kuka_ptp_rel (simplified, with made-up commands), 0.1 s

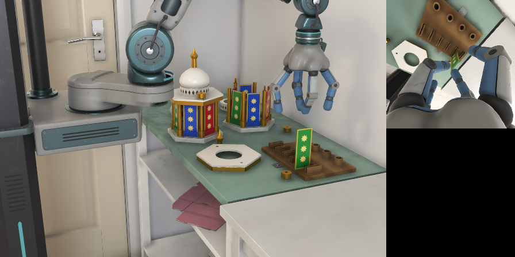R joints 46 -28 20 104 0 56 84, 538 -231 934, -1 0 -100, -19 -98 0, 8, tips 0 -14 158, 64 0 158, 0 13 158, -64 0 157. Torso joints 583. Base. Camera -173 -1286 1304, 34 88 -33, 93 -37 -1

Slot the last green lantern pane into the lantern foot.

PTP_REL {A1 0.27, A2 0.18, A3 0.63, A4 0.15, A5 0.01, A6 -0.78, A7 -0.46}
GRIP(8.2)
